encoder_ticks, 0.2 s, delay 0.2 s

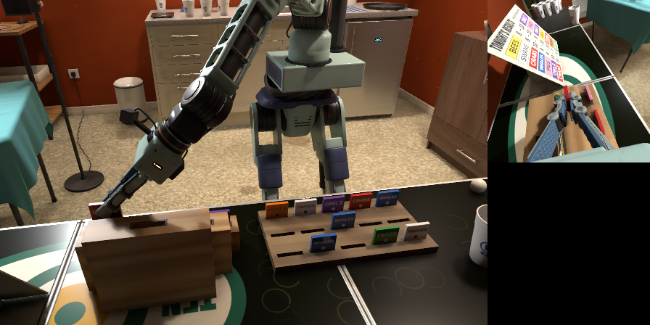R joints 30 67 -12 61 131 -38 96, 547 -575 187, -2 -72 -69, -100 3 0, 8. Torso joints 374. Base. Camera 1135 -416 596, -85 15 -50, 18 98 -2
2385,2805,1914,2741,3535,1615,3138,8,374,0,0,2048

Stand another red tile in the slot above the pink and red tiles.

2382,2812,1911,2738,3531,1621,3145,0,374,0,0,2048
